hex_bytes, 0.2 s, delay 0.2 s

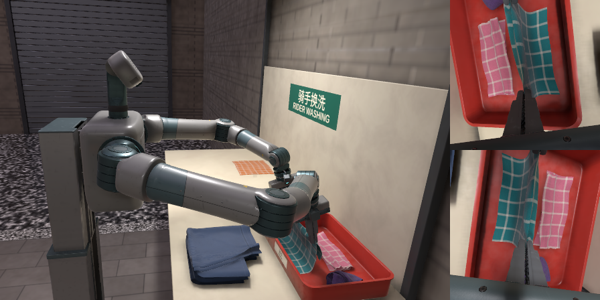R 350 640 1021, 24 95 17, 94 -28 20, 3. L 311 640 1207, 29 95 -6, -94 28 -20, 3. Base. Camera 775, 1 29 96, 100 -4 0

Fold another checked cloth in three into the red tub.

818808775800800800FCC80D7F5777800800800F7E800800800
